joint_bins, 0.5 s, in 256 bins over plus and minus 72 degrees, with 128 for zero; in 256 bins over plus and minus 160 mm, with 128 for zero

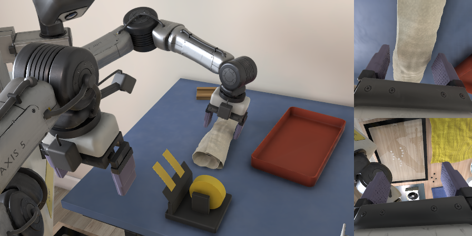R joints 22 118 33 134 150 -92 2, 203 -285 302, 12 16 -98, 80 -60 0, 94. L joints 109 24 -110 86 113 -90 -70, 548 123 63, -17 12 -98, 78 -59 -20, 78. Torso joints 121. Base. Camera 226 -755 669, 18 83 -53, 97 -23 -3

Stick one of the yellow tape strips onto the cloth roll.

128 128 128 128 128 128 128 255 126 130 124 133 125 135 130 155 128 128 128 128
